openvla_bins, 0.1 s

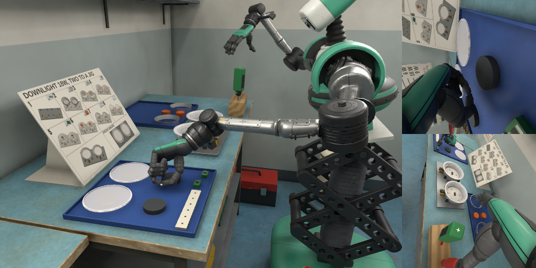R 195 -369 1405, 0 93 36, -72 24 -65, 96, tips 15 -37 106, 21 129 107, 4 131 108, -13 131 104, -31 124 84. L -110 140 810, -23 91 -34, 94 12 -32, 0, tips 17 -35 106, 19 -54 108, 7 -43 69, -10 -41 61, -22 -40 55. Base. Camera 1229, 0 -93 -36

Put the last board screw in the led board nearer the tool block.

128 128 128 128 128 128 255 128 128 128 128 128 128 128 128 128 128 128 128 128 128 128 127 128 128 122 128 130 0 128 128 128 128 128 128 128 128 128 128 128 128 128 128 128 128 128 128
